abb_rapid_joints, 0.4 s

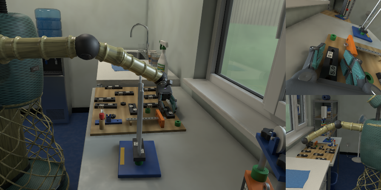R joints 98 -12 48 52 73 100 127, 947 55 44, 37 -81 -45, -91 -41 -1, 58. Torso joints 619. Base. Camera 1065 -972 494, -23 91 -35, 97 26 4
MoveAbsJ [97.6,-12.2,48.2,52.0,72.7,99.5,127.5], vmax, fine, tool0;
g_MoveTo 57.9;
Set_torso [618.9];
Set_base [0.0,0.0,0.0];

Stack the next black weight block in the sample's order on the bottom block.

MoveAbsJ [97.6,-12.2,48.2,52.0,72.6,99.5,127.5], vmax, fine, tool0;
g_MoveTo 27.9;
